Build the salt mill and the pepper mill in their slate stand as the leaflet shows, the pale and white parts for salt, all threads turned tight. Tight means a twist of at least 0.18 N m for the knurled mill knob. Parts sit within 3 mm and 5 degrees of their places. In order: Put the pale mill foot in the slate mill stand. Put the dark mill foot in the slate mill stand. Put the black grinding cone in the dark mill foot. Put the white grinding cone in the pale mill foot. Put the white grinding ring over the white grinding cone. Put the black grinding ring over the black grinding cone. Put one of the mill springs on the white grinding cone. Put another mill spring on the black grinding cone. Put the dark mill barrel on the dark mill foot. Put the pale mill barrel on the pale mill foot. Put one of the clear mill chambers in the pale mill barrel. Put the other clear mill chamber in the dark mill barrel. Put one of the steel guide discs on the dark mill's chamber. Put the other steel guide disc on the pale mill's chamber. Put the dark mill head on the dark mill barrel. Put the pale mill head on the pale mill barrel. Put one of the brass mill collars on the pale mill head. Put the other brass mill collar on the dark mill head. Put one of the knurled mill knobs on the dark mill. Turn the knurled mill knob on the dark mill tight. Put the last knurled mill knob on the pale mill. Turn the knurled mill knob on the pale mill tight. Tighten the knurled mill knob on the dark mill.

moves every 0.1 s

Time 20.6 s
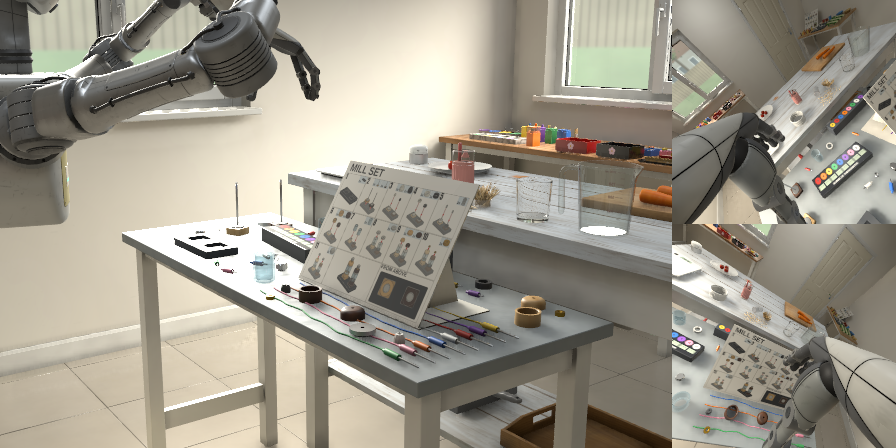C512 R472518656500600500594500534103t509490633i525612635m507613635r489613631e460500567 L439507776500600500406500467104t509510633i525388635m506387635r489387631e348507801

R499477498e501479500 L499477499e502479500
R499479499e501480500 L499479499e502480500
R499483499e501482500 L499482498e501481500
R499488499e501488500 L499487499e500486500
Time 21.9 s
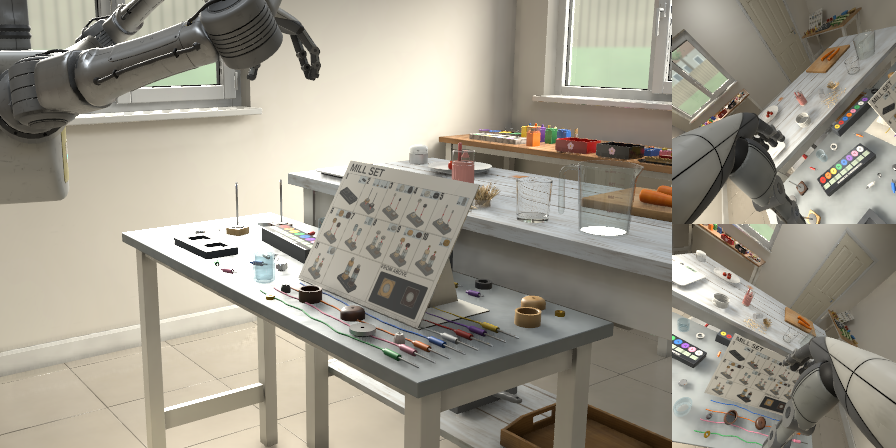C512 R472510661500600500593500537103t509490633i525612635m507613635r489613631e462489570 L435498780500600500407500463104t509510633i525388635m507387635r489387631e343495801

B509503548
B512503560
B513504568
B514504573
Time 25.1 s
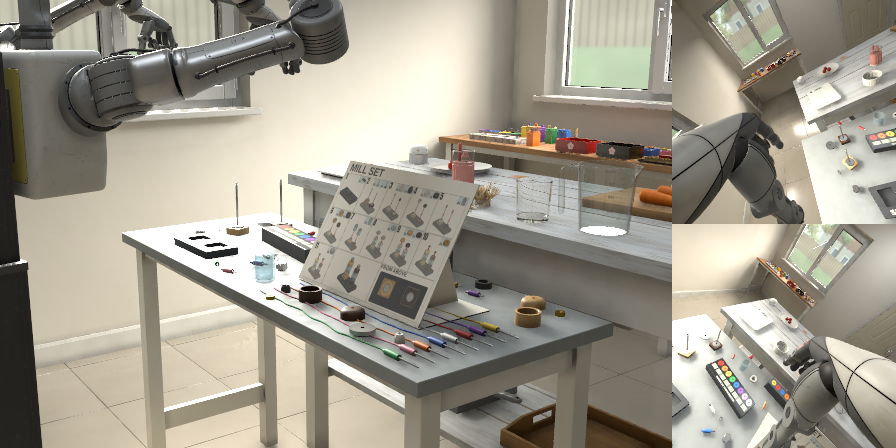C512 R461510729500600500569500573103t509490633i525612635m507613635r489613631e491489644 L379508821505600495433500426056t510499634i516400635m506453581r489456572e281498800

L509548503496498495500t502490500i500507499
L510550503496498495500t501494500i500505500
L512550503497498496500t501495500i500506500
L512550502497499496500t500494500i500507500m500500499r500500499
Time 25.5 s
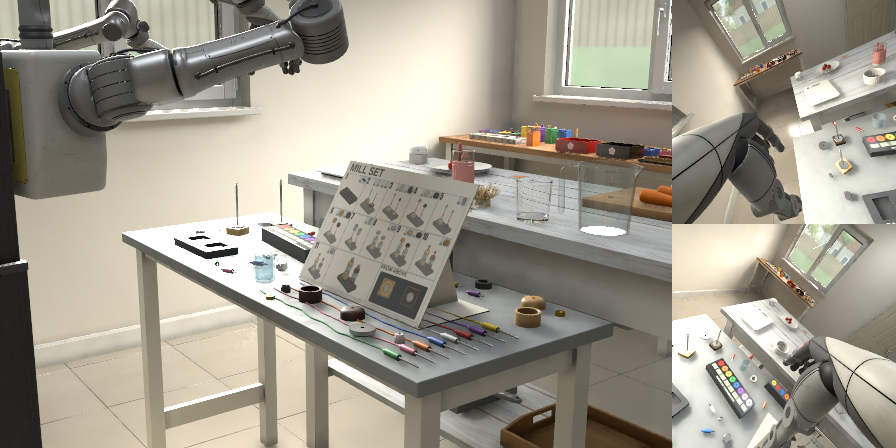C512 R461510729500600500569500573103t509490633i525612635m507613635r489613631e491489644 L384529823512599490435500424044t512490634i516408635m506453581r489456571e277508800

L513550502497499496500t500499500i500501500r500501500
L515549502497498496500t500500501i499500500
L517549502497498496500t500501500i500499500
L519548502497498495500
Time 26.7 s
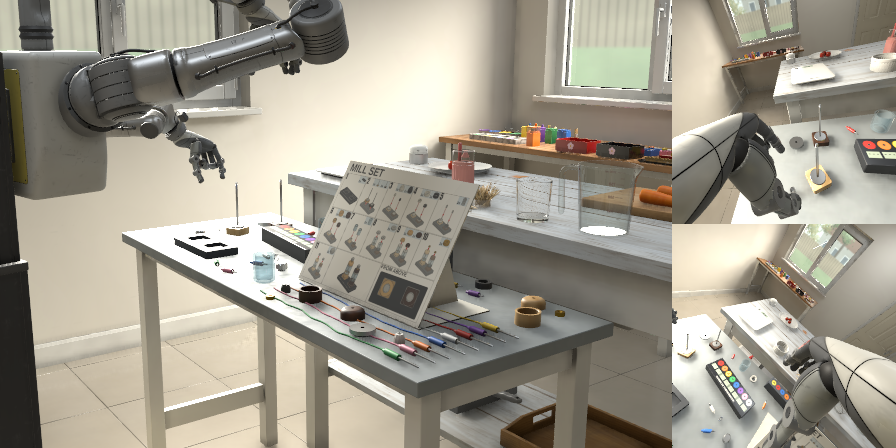C512 R461510729500600500569500573103t509490633i525612635m507613635r489613631e491489644 L412590824531592476441499420042t512489634i516409635m506453580r489456572e292550800

L524545497497498495500
L523545497497498494500
L519540497497498494500e517531487
L513531498498497495500e512523489
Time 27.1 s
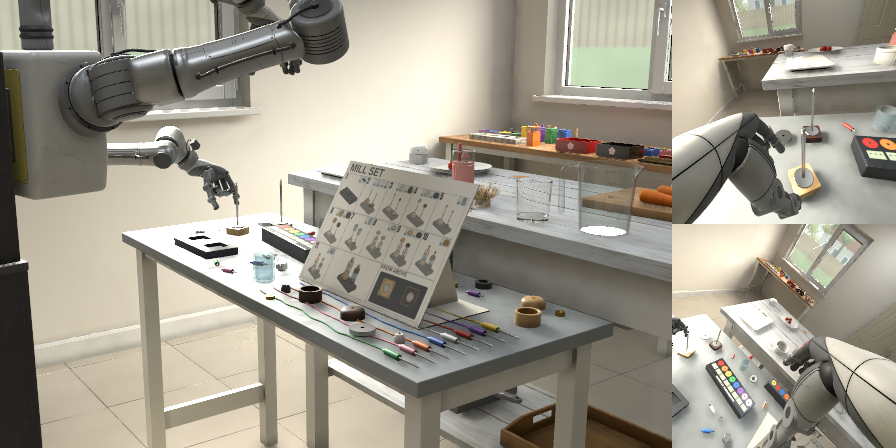C512 R461510729500600500569500573103t509490633i525612635m507613635r489613631e491489644 L421606823537589472442499418042t512489634i516409635m506453580r489456572e300565795

L507519499499498496500
L503509499
L501502499
L500500499500499500500
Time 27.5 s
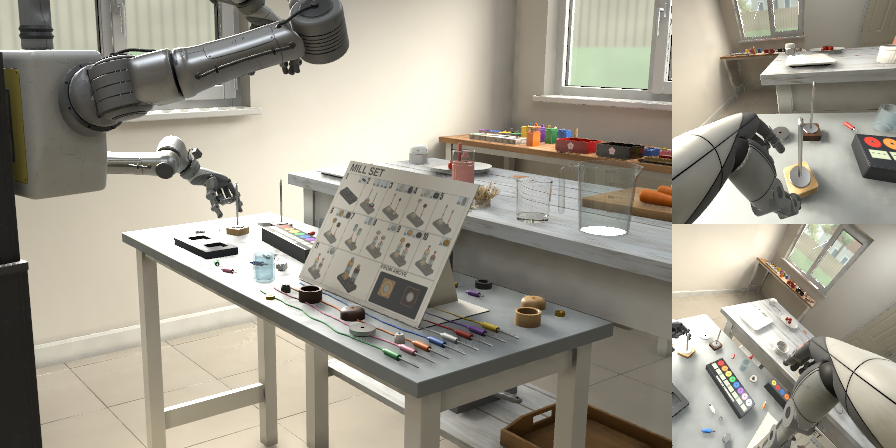C512 R461510729500600500569500573103t509490633i525612635m507613635r489613631e491489644 L423612823541587472443500418042t512489634i516409635m506453580r489456572e301569793

hold
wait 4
L499498499
L499497499
hold
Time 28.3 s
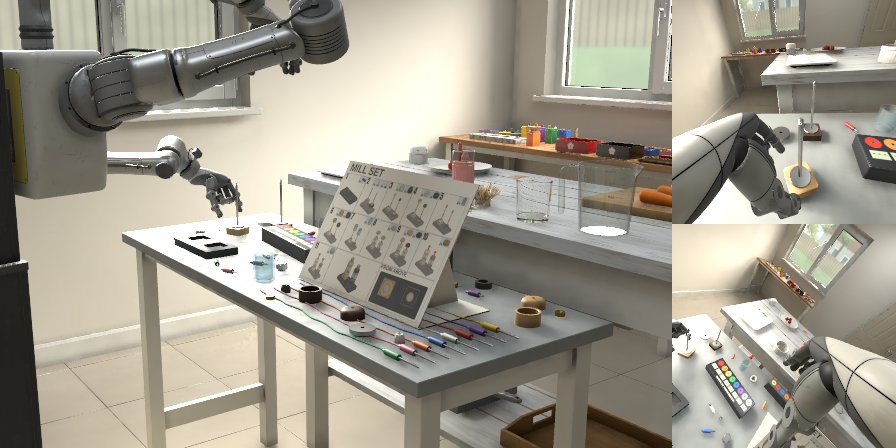C512 R461510729500600500569500573103t509490633i525612635m507613635r489613631e491489644 L423612823541587472444500417042t512489634i516409635m506453580r489456572e301569793

hold
L499499499
hold
L504503496
L511508493
L513515492
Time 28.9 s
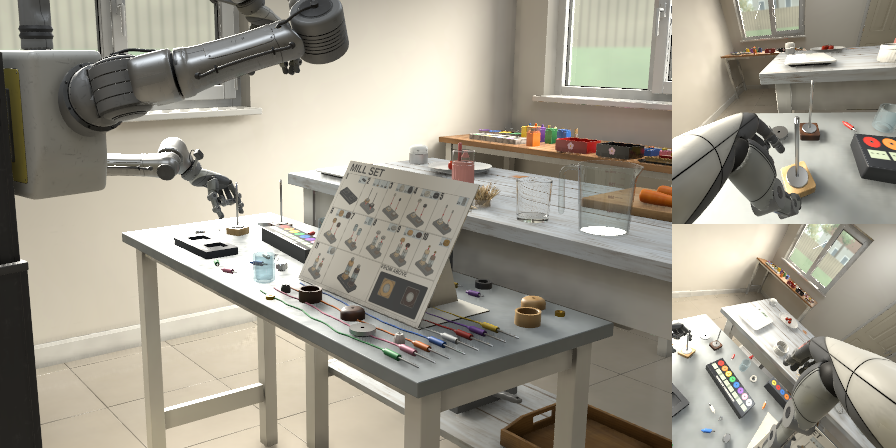C512 R461510729500600500569500573103t509490633i525612635m507613635r489613631e491489644 L425613822541587472444500417042t512489634i516409635m506453580r489456572e303570792

L512520492
L506520495
L502516497
L500509498
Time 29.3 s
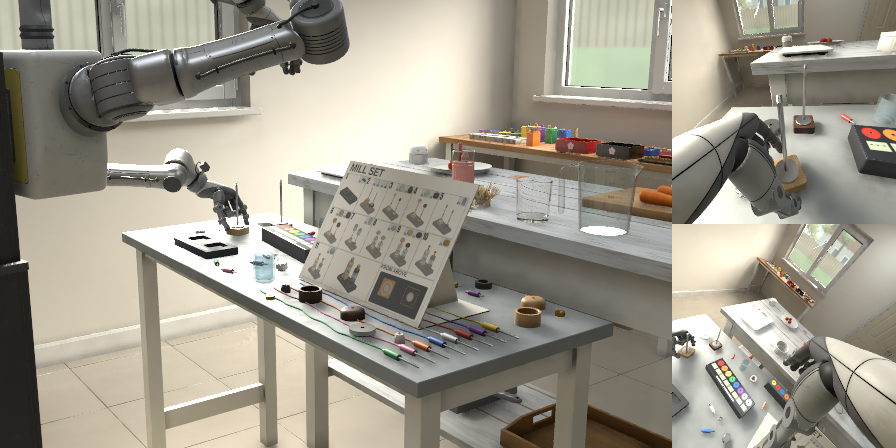C512 R461510729500600500569500573103t509490633i525612635m507613635r489613631e491489644 L428621820541587472444500417042t512489634i516409635m506453580r489456572e307575789

L499503499
L499500500
Lt500501500i500501500
Lt501497500i500505500
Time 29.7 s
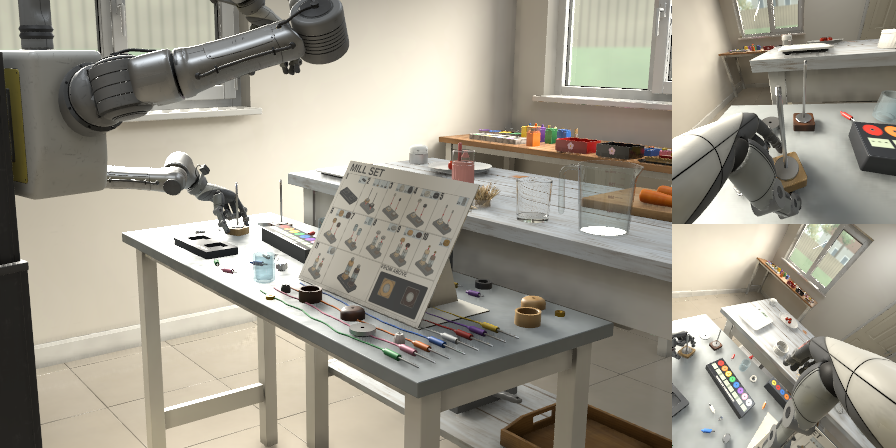C512 R461510729500600500569500573103t509490633i525612635m507613635r489613631e491489644 L428623820541587472444500417042t512489634i516410635m506453580r489456572e307576789

Lt501494500i500508500
Lt502491500i500510500
Lt502491500i500505500
Lt501493500i500505500
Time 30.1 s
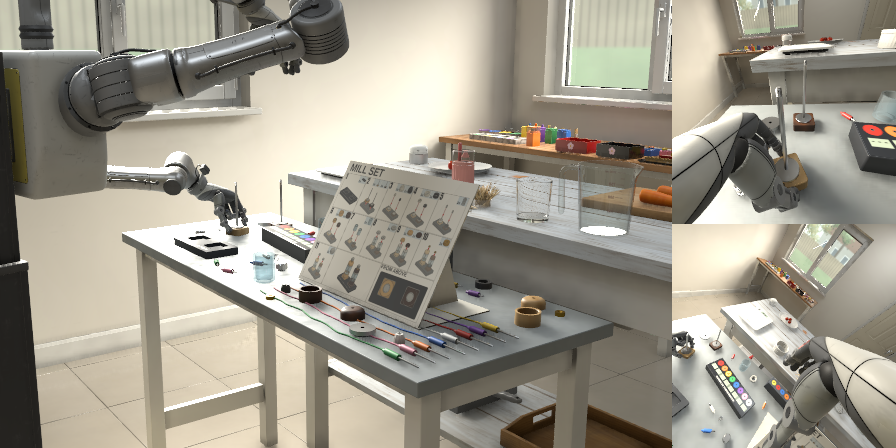C512 R461510729500600500569500573103t509490633i525612635m507613635r489613631e491489644 L428623820541587472444500417030t513481634i516418635m506453580r489456572e307576789

Lt500496500i501509499r500500499
Lt501482496i503525494m500500497r500500497
Lt503467490i505537487r500500497
Lt503463489i504536487m501500496r500500497
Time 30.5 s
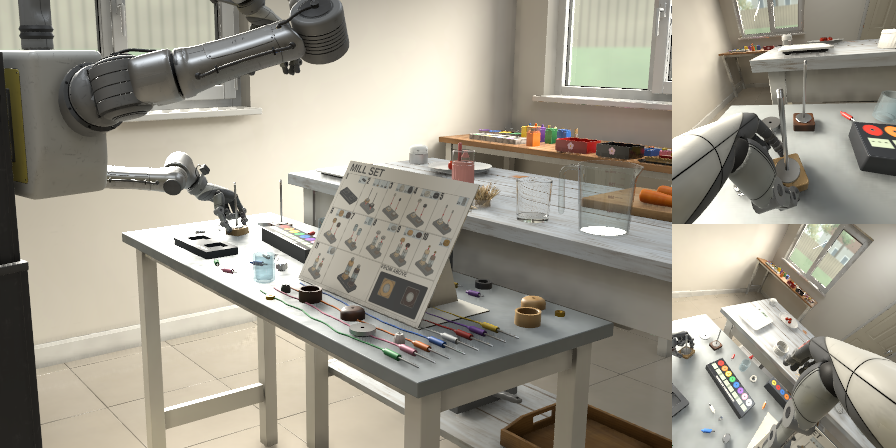C512 R461510729500600500569500573103t509490633i525612635m507613635r489613631e491489644 L428623820541587472444500417027t513481634i519422635m506453577r489456569e307576789

Lt504461488i504537486m501500497r500500497
Lt504463489i505536487m500500497r500500497
Lt503466491i506533490m500500497r500500497
Lt502472493i505528492m500500497r500499497
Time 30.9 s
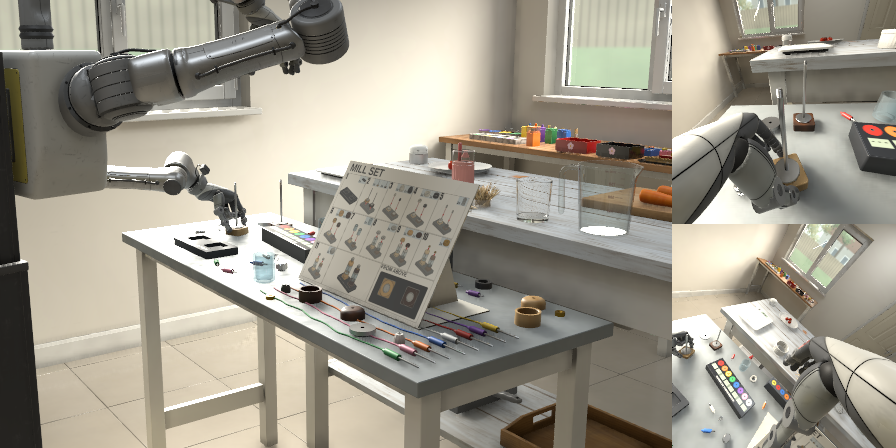C512 R461510729500600500569500573103t509490633i525612635m507613635r489613631e491489644 L428623820541587472444500417027t513481634i516421635m507453573r489456565e307576789

L500492499t501477495i503523494m500500497r500499497
L499483499t501481496i502520495m500500497r500499497
L495477494500502500500t501483497i502518496m500499497
L489477485500505500500t501483497i501518496r500499498
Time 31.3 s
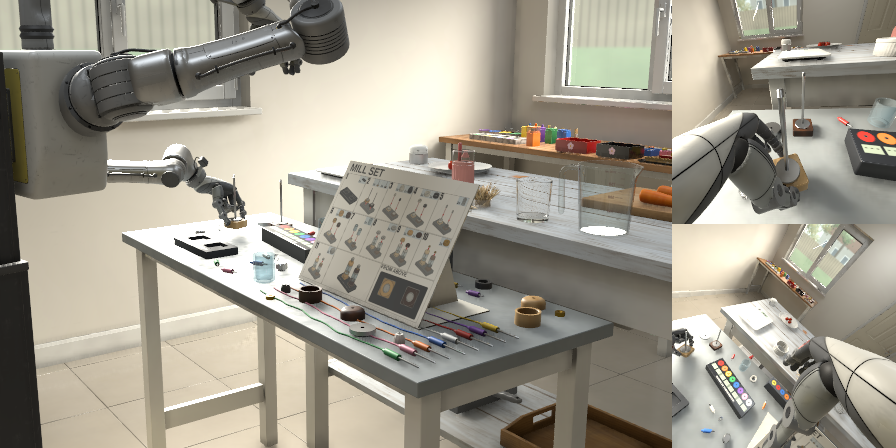C512 R461510729500600500569500573103t509490633i525612635m507613635r489613631e491489644 L428617819541587472443500418028t513482634i517421635m507453569r489455561e306574790

L481480475500508500500t501479496i501520495m500499498
L475484467500509500500t502475495i502523494m500499499r500499499e471487504
L472488461500509500500t502474495i503524494e469488501
L474491458499510500500t502474495
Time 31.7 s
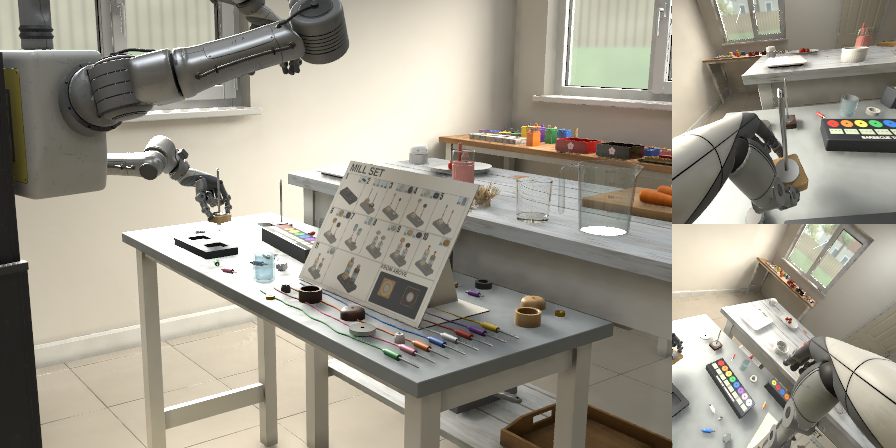C512 R461510729500600500569500573103t509490633i525612635m507613635r489613631e491489644 L417610804537587468433501426029t513481634i516421635m507451568r489454560e294569791

L476496457499512500500t501476495
R500500499 L478502457499514500500t501477495i503523494
L482508464499513500500t501477495
L487513475499511500500t501478495
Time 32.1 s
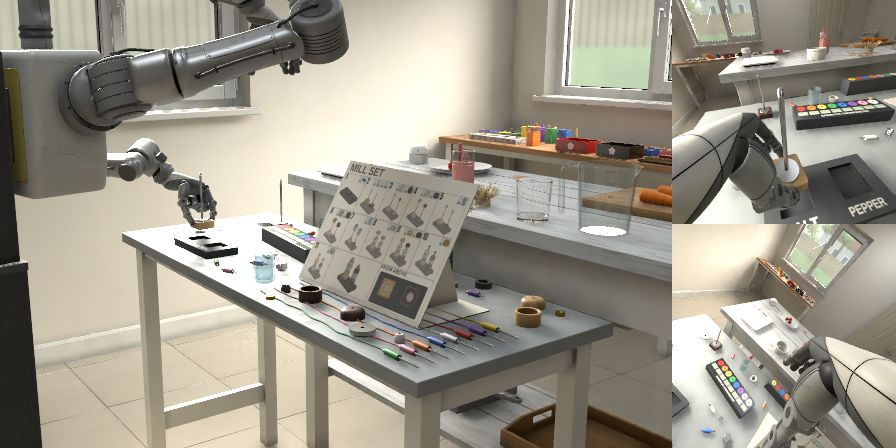C512 R461510729500600500569500573103t509490633i525612635m507613635r489613631e491489644 L408612788531587461421501439029t513481634i516421635m507451568r489454560e284567790

L492511486499507500500t501477495
L496506494499504500500t501477495
L498502497t501476495
Lt501476495
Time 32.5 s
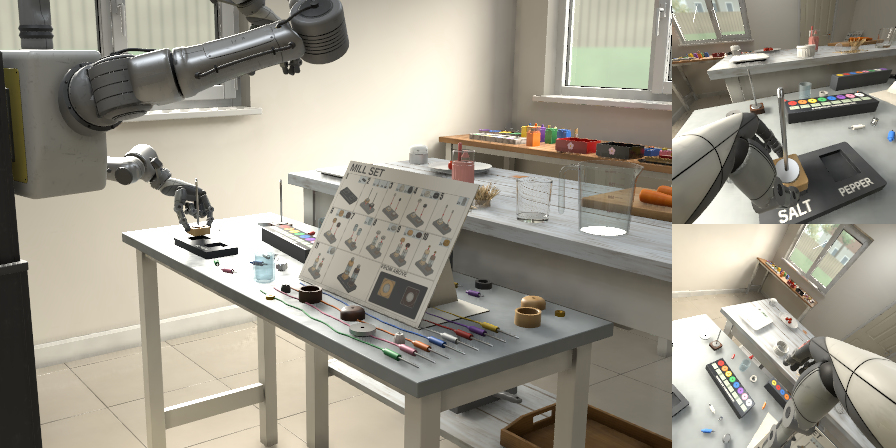C512 R461510729500600500569500573103t509490633i525612635m507613635r489613631e491489644 L407614786529587459418500443029t513482634i516421635m507451568r489454560e282566789

Lt501477495
Lt501477495
Lt501477495
Lt501476495
Lt500476495
Lt500476495
Lt500477495
L500502500501501499500t500477495
L500505501t500477495
L500507500500501499500t500476495
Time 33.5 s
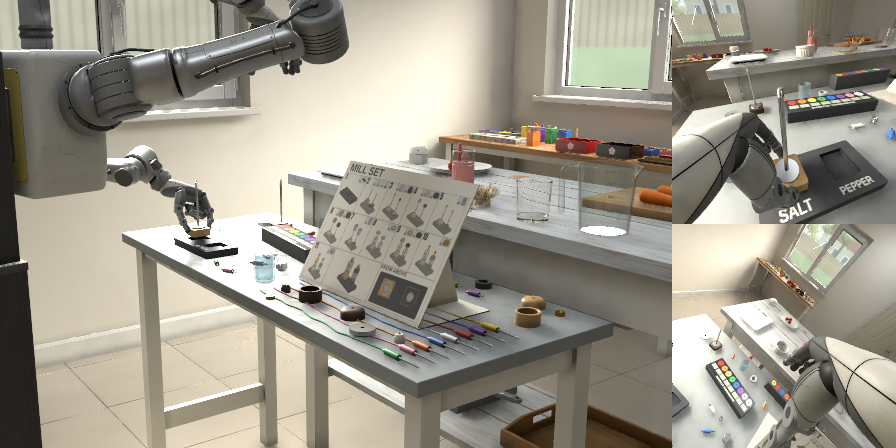C512 R461510729500600500569500573103t509490633i525612635m507613635r489613631e491489644 L407616786529587459417501444029t513482634i516421635m507451568r489454560e282566789

L500506500t500476495
L500505499t500476495
L500505499t500477495
L500505499t500477495
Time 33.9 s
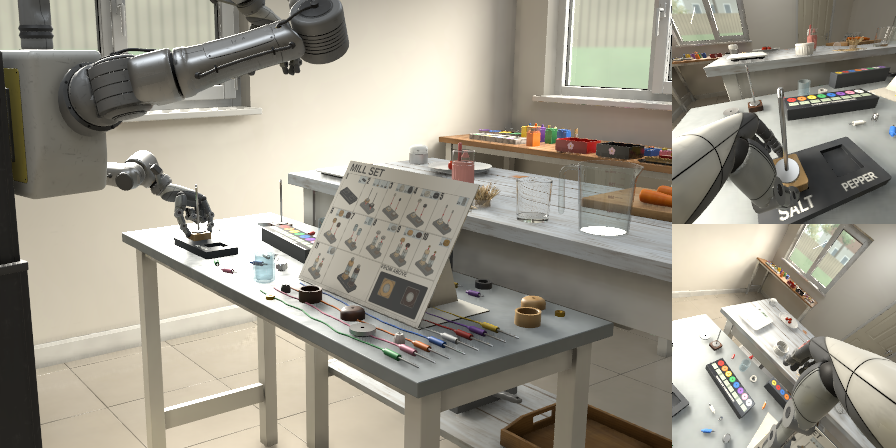C512 R461510729500600500569500573103t509490633i525612635m507613635r489613631e491489644 L407619786529586459417501444029t513482634i516421635m507451568r489454560e282568788

L500505499t500477495
L499503499t500476495
L499503499t500476495
Lt500476495i504524494
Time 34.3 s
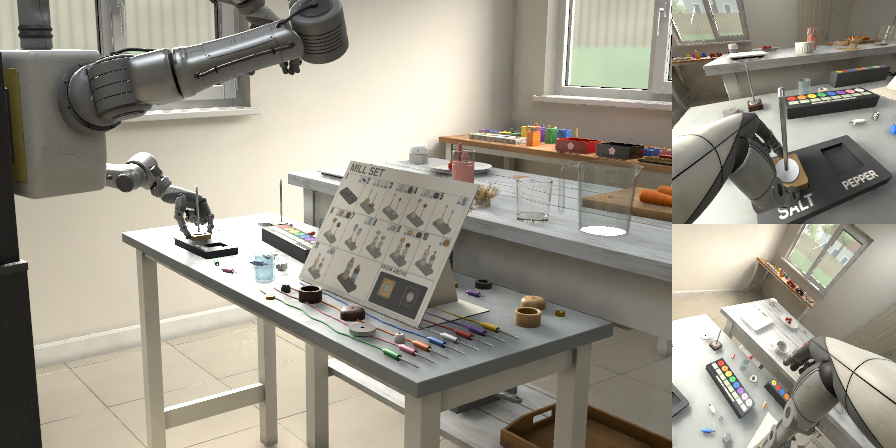C512 R461510729500600500569500573103t509490633i525612635m507613635r489613631e491489644 L407619786529586459417501444029t513481634i516421635m507451568r489454560e283568788

Lt500476495i504525494
Lt499475495
Lt499475494i503525493
Lt500476495i503524494
L500501499t499477495
L500500499t499479496i502521495
L500499499t500490499i501510498
Lt500499500i500499500
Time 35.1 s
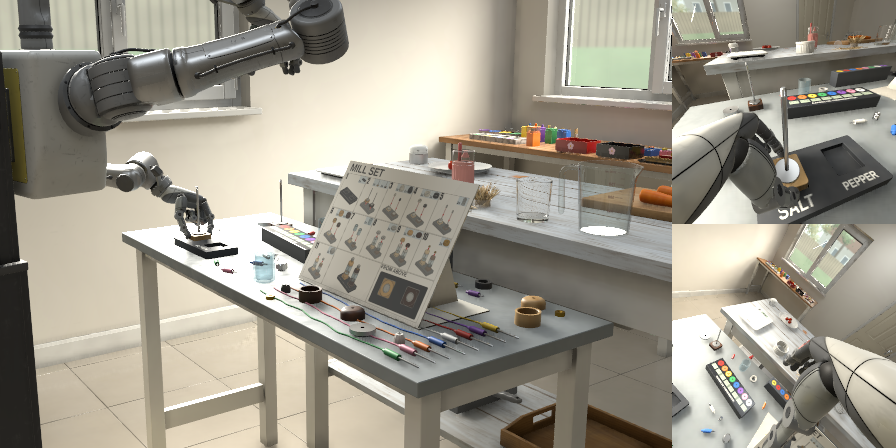C512 R461510729500600500569500573103t509490633i525612635m507613635r489613631e491489644 L407619786529586459417501444029t513482634i516421635m507451568r489454560e283568788

Lt500501500
Li500499500
Lt500501500
Lt500502500i501499500
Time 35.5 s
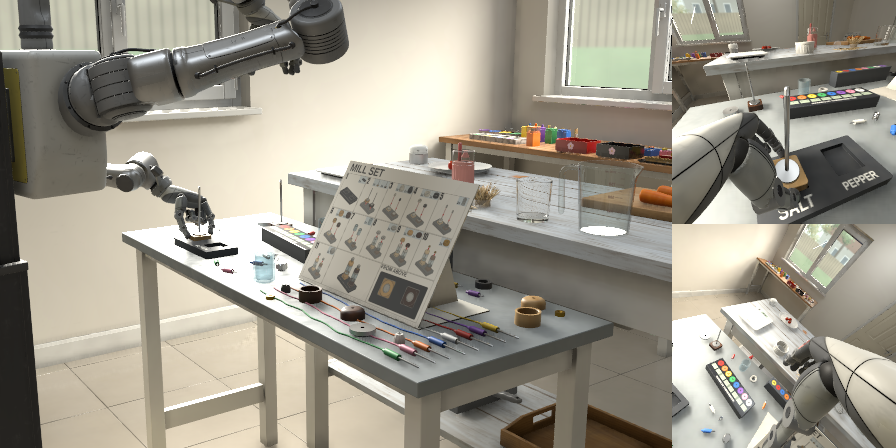C512 R461510729500600500569500573103t509490633i525612635m507613635r489613631e491489644 L407619786529586459417501444032t513483634i516419636m507451568r489454560e283568788

L499500499t499505500i500494500m500501502r500501502
Lt499509500i500490500m500501506r500501505
Lt498511500m500502508r500503507
Lm500501508r500502507
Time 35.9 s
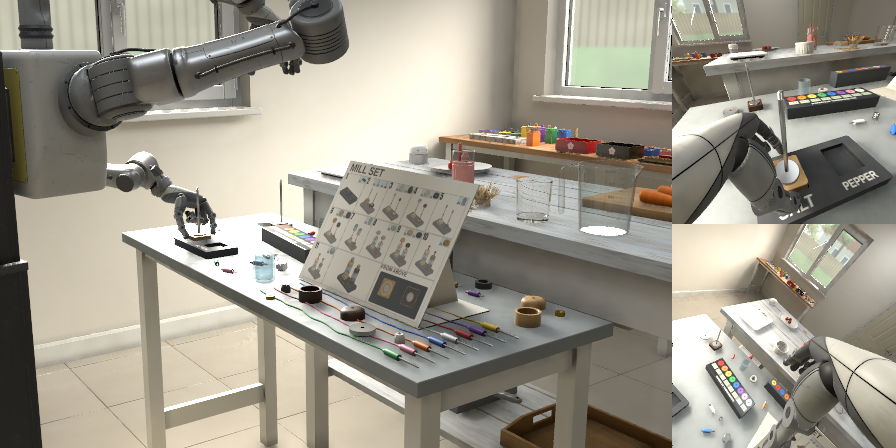C512 R461510729500600500569500573103t509490633i525612635m507613635r489613631e491489644 L407619786529586459417501444041t512489634i517410636m507453573r489456565e283568788

Lt499507500m500500506r500501505
L499500499r500500503
L497493502r500500502
L495484505m500500501
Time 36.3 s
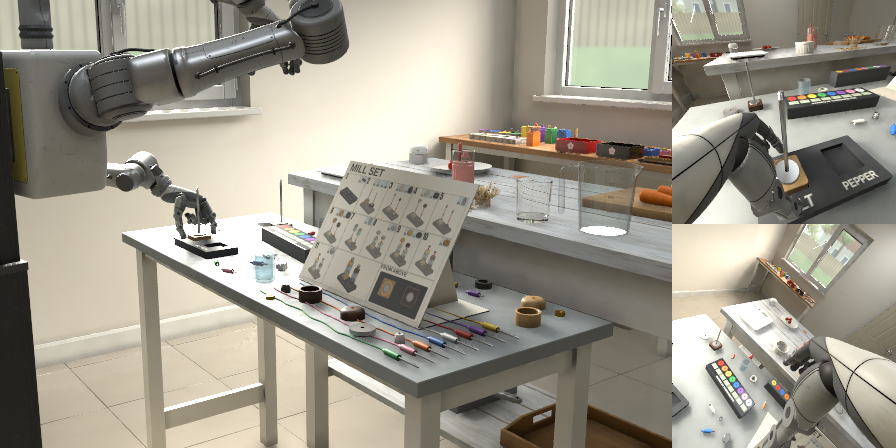C512 R461510729500600500569500573103t509490633i525612635m507613635r489613631e491489644 L407619786529586459417501444047t511494634i517409636m507453579r489457570e282567789

L496476510t501498500
L499474515t501495500
L509478522t501494500
L521483530
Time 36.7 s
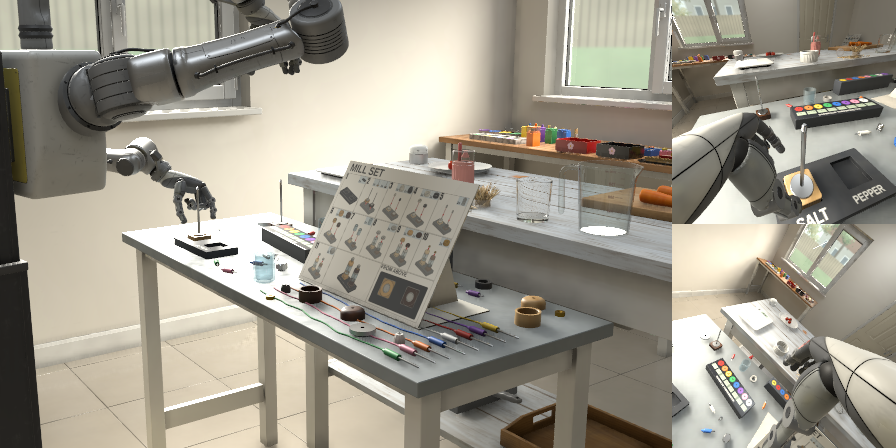C512 R461510729500600500569500573103t509490633i525612635m507613635r489613631e491489644 L407609793529586459417501444044t512491634i517409636m507453580r489457571e283559793

L529487535e533484518
L533489537e539485517
L533490538
L533490538
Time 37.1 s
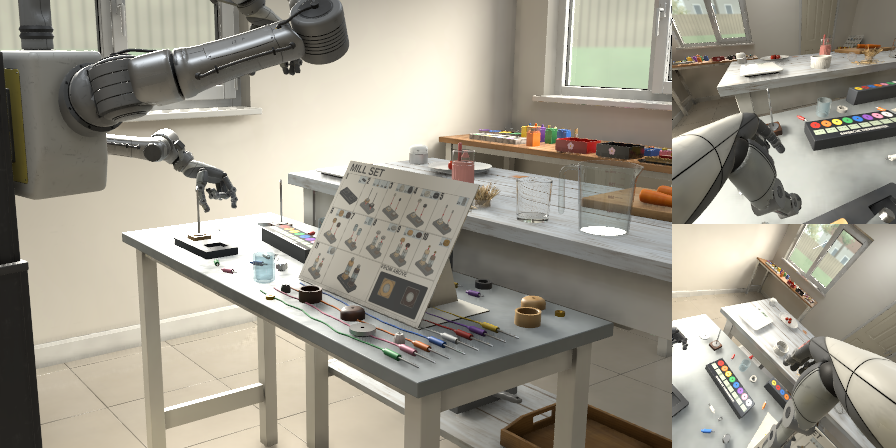C512 R461510729500600500569500573103t509490633i525612635m507613635r489613631e491489644 L421605809529586458417501444042t512489634i517409636m507453580r489457571e297553800

L533492537500499500500
L533493537
L535496536
L537500533
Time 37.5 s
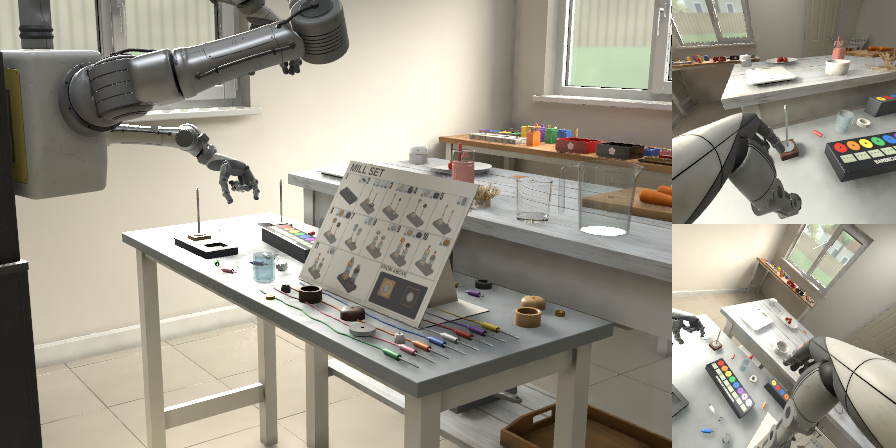C512 R461510729500600500569500573103t509490633i525612635m507613635r489613631e491489644 L435602825529586457417500444042t512489634i517409636m507453580r489457571e316550802

L540507527501499500500
L542514520
L536518511
L525518504501499501500
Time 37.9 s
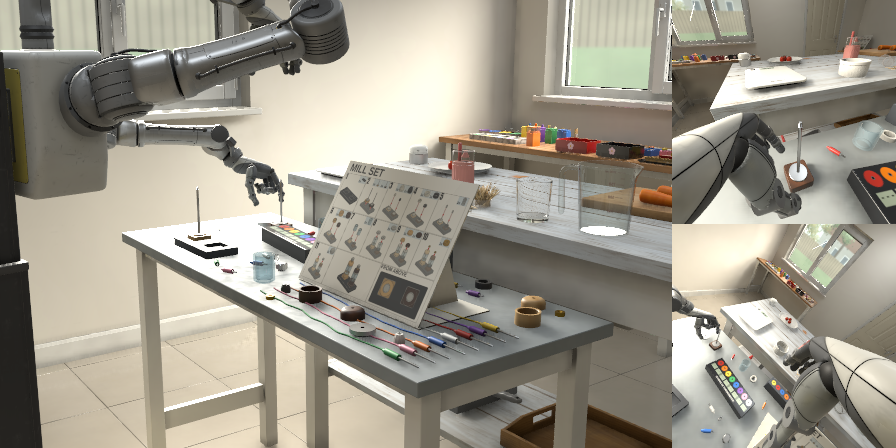C512 R461510729500600500569500573103t509490633i525612635m507613635r489613631e491489644 L452607834529585457417500444042t512489634i517409636m507453580r489457571e340551798

L512514501
L504508500501499500500
L500503499
L500501499
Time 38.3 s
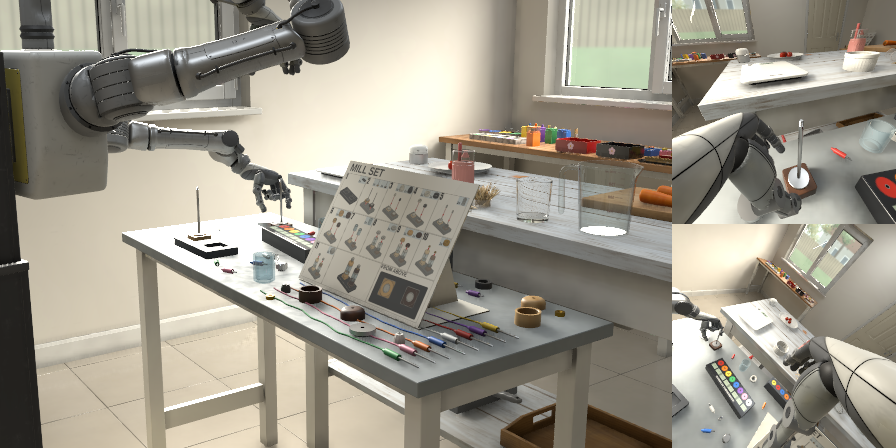C512 R461510729500600500569500573103t509490633i525612635m507613635r489613631e491489643 L456611835529586458418500443042t512489634i517409636m507453580r489457571e346552795

hold
hold
hold
L498499498
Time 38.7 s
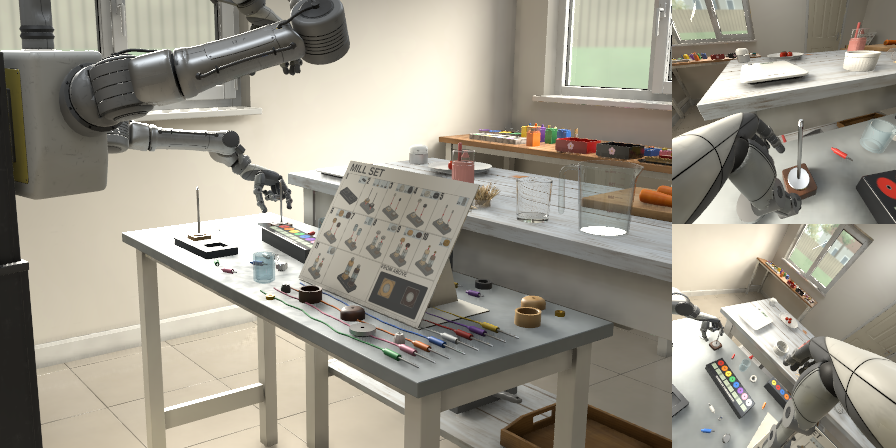C512 R461510729500600500569500573103t509490633i525612635m507613635r489613631e491489643 L456612835529586458418500443042t512489634i517409636m507453580r489457571e347552795

hold
hold
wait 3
L498498498
hold
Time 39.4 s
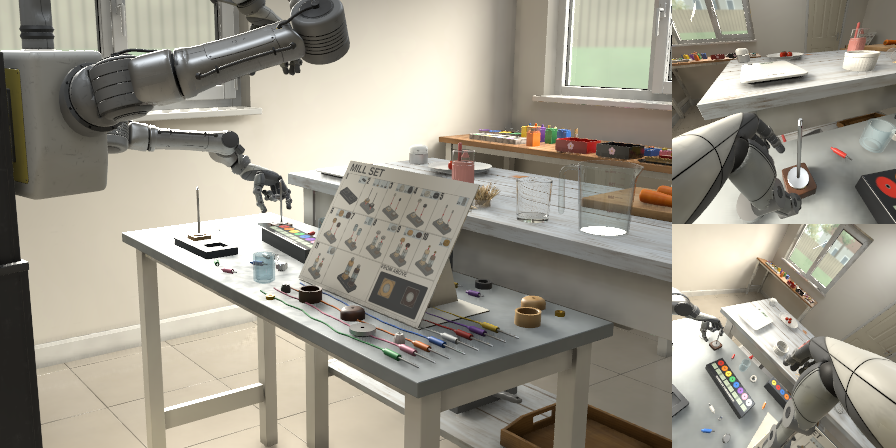C512 R461510729500600500569500573103t509490633i525612635m507613635r489613631e491489644 L456612835529586458418500443042t512489634i517409636m507453580r489457571e346552795

hold
L503505493
L508511488500499500500
L508517488
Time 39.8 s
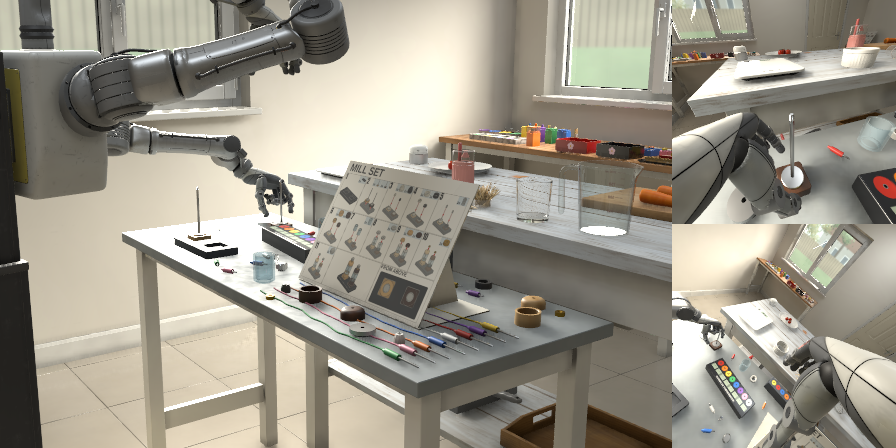C512 R461510729500600500569500573103t509490633i525612635m507613635r489613631e491489643 L458615832529586458418500443042t512489634i517409636m507453580r489457571e348554794

L505519491
L502518494
L500514497
L499507498
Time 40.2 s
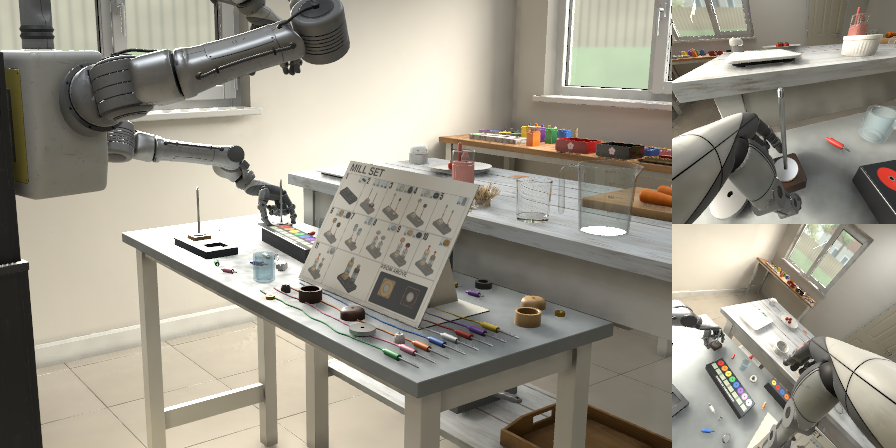C512 R461510729500600500569500573103t509490633i525612635m507613635r489613631e491489644 L459623831529586458418500443042t512489634i517409636m507453580r489457571e351558791

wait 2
Li500501500
Lt501496500i500505500
Lt501493500i500508500
Lt502491500i500510500
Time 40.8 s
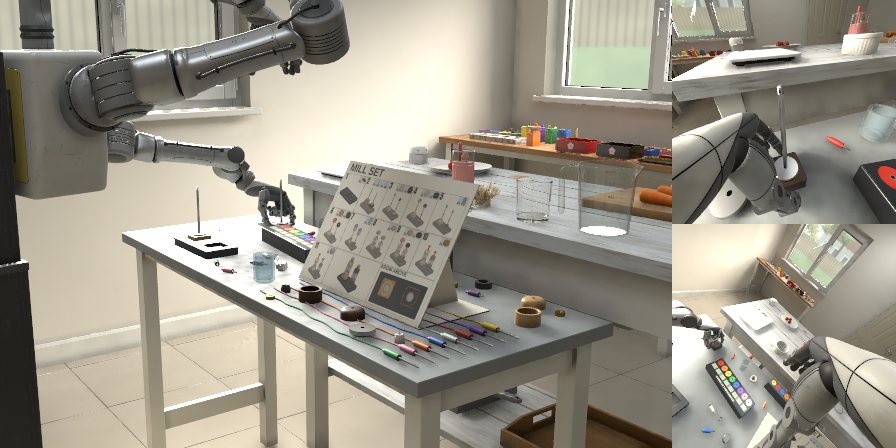C512 R461510729500600500569500573103t509490633i525612635m507613635r489613631e491489644 L459623831529586458418500443036t513486634i517414636m507453580r489457571e352558791

Lt501491500i499505500
Lt501493500i500505500
Lt500497500i501508499
Lt501483496i503524494m500500497r500499497
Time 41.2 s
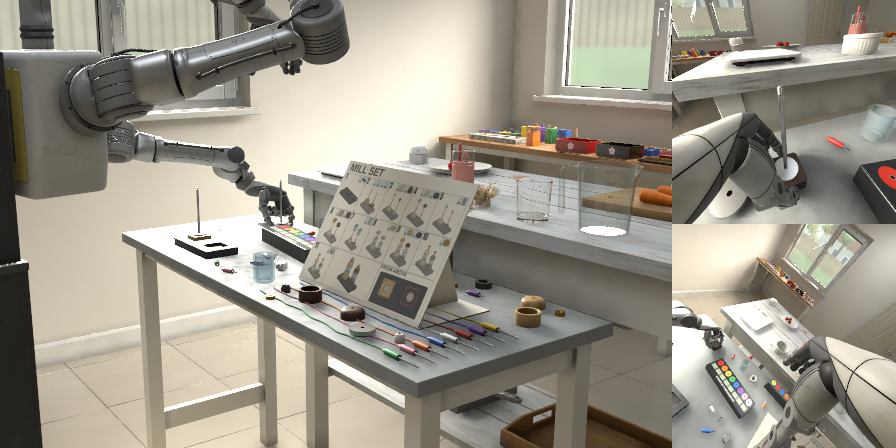C512 R461510729500600500569500573103t509490633i525612635m507613635r489613631e491489644 L459623831529586458418500443029t513481634i516418636m507453580r489457571e352558791

Lt502468491i505536488r500500497
Lt503464489i505536487m500500496r500500497
Lt504462488i504536487m500500497r500500497
Lt503463489m500500497r500500497
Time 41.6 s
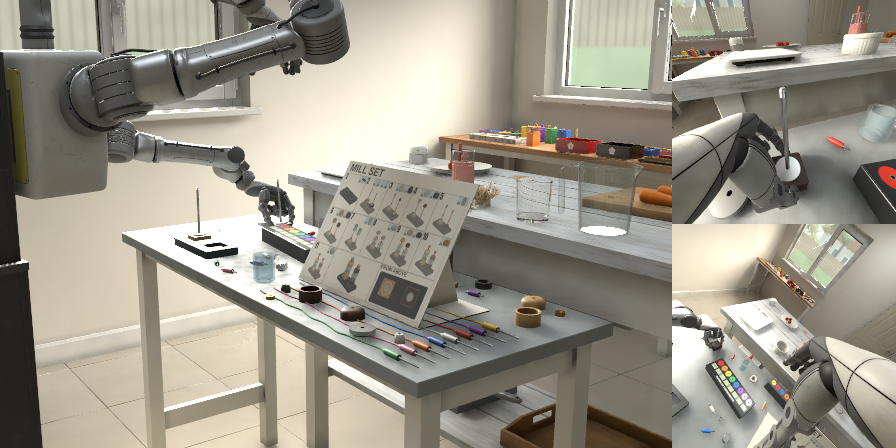C512 R461510729500600500569500573103t509490633i525612635m507613635r489613631e491489644 L459623831529586458418500443027t514480634i523422635m507453576r489456568e352558791

Lt504465490m500500497r500500497
Lt504465490m500500497r500499497
Lt505466490m500500497r500499497
L498497499t506467491i491534488m500500497r500499497
